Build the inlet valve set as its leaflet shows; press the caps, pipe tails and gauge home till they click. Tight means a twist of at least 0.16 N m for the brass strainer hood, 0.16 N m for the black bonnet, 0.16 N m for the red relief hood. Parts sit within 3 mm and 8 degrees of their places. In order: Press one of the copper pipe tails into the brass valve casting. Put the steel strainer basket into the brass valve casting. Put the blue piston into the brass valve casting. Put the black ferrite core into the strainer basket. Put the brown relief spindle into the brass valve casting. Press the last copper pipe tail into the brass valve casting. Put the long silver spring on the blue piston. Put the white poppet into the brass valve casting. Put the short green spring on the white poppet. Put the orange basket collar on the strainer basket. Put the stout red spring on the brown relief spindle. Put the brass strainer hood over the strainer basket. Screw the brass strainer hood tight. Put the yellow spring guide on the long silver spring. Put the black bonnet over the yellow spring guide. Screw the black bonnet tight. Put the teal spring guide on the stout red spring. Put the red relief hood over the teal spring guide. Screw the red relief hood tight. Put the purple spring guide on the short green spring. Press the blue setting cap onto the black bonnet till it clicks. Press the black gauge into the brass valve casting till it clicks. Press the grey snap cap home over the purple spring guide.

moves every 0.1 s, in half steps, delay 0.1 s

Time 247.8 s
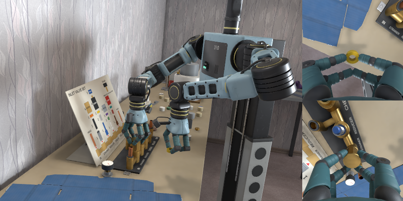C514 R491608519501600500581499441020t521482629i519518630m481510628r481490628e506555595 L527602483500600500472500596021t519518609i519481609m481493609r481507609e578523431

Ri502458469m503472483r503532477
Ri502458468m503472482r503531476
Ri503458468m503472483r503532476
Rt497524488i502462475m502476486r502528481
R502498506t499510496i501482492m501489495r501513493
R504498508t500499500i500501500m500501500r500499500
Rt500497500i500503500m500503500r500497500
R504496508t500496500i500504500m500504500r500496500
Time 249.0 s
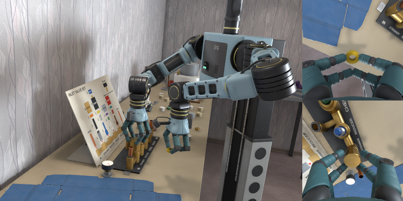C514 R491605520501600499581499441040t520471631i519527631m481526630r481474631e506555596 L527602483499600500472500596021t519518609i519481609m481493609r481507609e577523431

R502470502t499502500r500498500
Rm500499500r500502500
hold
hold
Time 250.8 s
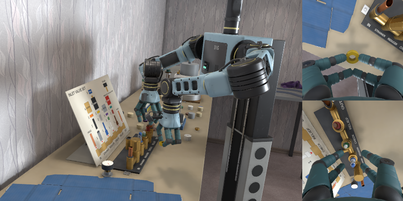C514 R504595555499600498584500445039t519472631i519528631m481527631r481472631e504550631 L519602498500600500472500596021t519518609i519481609m481493609r481507609e560525438

R529510676502492498500 L464494582
R515510678502492498500 L464496582
R503512676504492498500 L464496582
R485512676504492498500 L464498582
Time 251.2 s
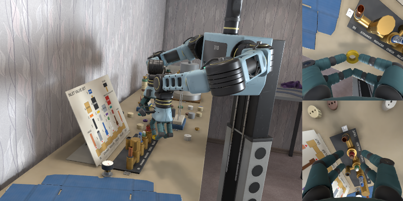C514 R507597582500600498586499448039t519472631i519528631m481527631r481472631e517542659 L513601511500600500472500596021t519518609i519481609m481493609r481507609e548527446

R471512672502492500500 L464498582500500502500
R453512666502490500500 L464498580
R437510662502490500500 L466500578
R421510654502492500500 L466500574e450504570
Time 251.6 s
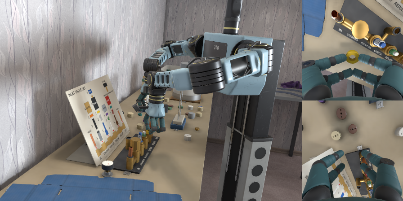C514 R500599608500600499588499453039t519472631i519528631m481527631r481472631e534525675 L507601524500600499472501596021t519518609i519481609m481493609r481507609e538529456

R409510648502492502500 L468502570
R395512637502492502500 L472504560
R387512629502492502500 L478506552
R381516617502492502500 L482508540
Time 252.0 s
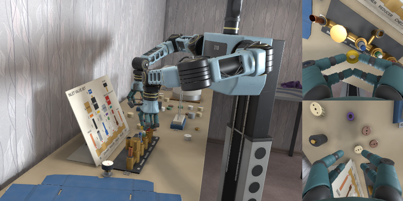C514 R485602631501600499590499457039t519472631i519528631m481527631r481472631e539519677 L502602534500600499472501596021t519518609i519481609m481493609r481507609e532529466

R381518603 L486508532
R400520579502494502500 L490510522
R422520558 L496510514
R452522534 L498510506
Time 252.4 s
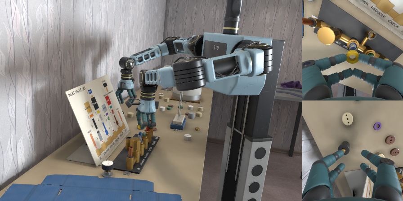C514 R468605646501600499591499459039t519472631i519528631m481527631r481472631e534524675 L499603539500600499472500596021t519518609i519481609m481493609r481507609e530531471

R474520516 L502510502
R490516504
hold
hold
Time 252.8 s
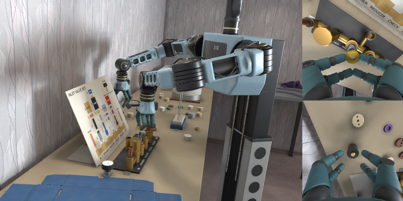C514 R464608648500600500592500460039t519472631i519528631m481527631r481472631e532526674 L499605539499600500472500596021t519518609i519481609m481493609r481507609e530531471

L502500500
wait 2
L502500498500498500500
hold
R502498498
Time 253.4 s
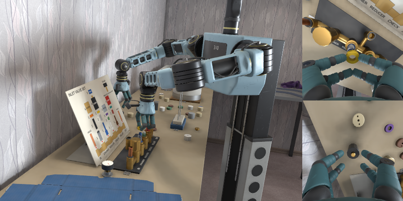C514 R464608648500600500592500460039t519472631i519528631m481527631r481472631e532526674 L499605539499600500472500596021t519518609i519481609m481493609r481507609e530532471

hold
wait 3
R504498496 L504498496
R504498494
hold
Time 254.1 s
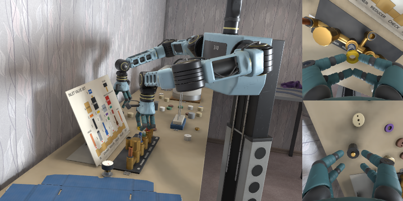C514 R464608647500600500592500460039t519472631i519528631m481527631r481472631e532527674 L499605539499600500471500596021t519518609i519481609m481493609r481507609e530532471

hold
L502500498
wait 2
L502500498
L502504496
L502508496498500500500
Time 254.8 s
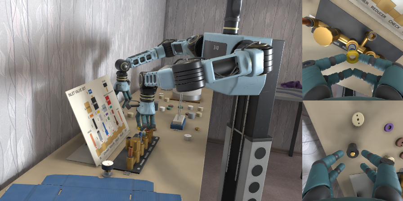C514 R464608647500600500592500460039t519472631i519528631m481527631r481472631e532527674 L499605539499600500471500596021t519518609i519481609m481493609r481507609e530532471

L504510496
L504510498
L502510498
L502510498
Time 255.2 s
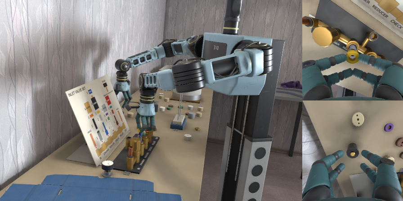C514 R464608647500600500592500460039t519472631i519528631m481527631r481472631e532527674 L499607538500600499471501596021t519518609i519481609m481493609r481507609e530532471

L502508498
L502510498
L502510498
L504512498
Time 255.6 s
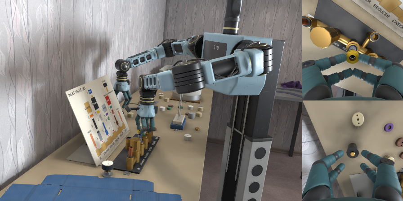C514 R464608647500600500592500460039t519472631i519528631m481527631r481472631e532527674 L499609538500600499471501596021t519518609i519481609m481493609r481507609e530533472

L504510498
L502510498
hold
hold
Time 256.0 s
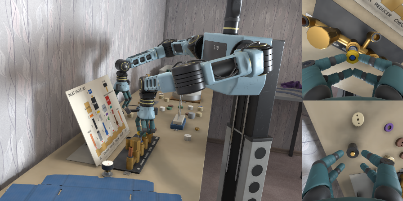C514 R464608647500600500592500460039t519472631i519528631m481527631r481472631e532527674 L499610538500600499471501596021t519518609i519481609m481493609r481507609e530534472

hold
R502504498 Lt500498499i500503499
R502510498500498500500 Lt500499500i500501500m500501500r500499500
R502516498 Lt500501500i500499500m500499500r500501500
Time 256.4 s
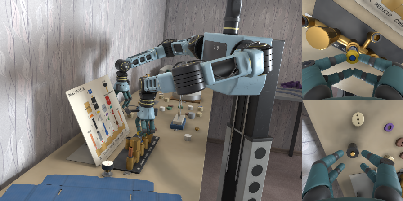C514 R464609647500600500592500460039t519472631i519528631m481527631r481472631e531527674 L499610538499600499471501596021t519518609i519481609m481493609r481507609e530534472

R502518500 L502498500t500503500i500497500m500497500r500503500
R502518500 Lt500505500i500495500m500495500r500505500
R504518500 L504494498500498500500t500510504i500491504m500482502r500518502
R504518498500500502500 L504478492500492500500t500507503i500494503
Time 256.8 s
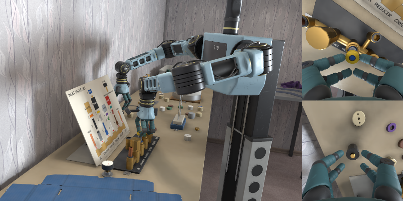C514 R464612647500600500592500461039t519472631i519528631m481527631r481472631e531528673 L499610538500600499471501596031t519523610i519476610m481488609r481512609e530534472

R504516498 L504460480500482500500t500503501i500498501m500486501r500514501
R502516498 L504452460502458500500
R502514498 L506454436502434500500
R502514498 L510462420502416500500
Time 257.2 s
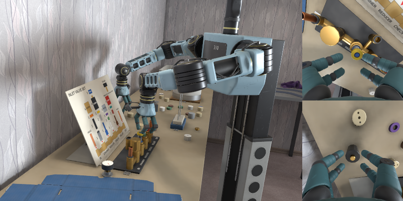C514 R464615647500600500592500461039t519472631i519528631m481527631r481472631e530529673 L500604533500600499454501589037t519526611i519474611m481474611r481526611e532531466

R502512498 L512470412500406500500
R502510498 L517476408500402500500
R502510498 L519478408500402500500
R502510500 L523480406500402500500
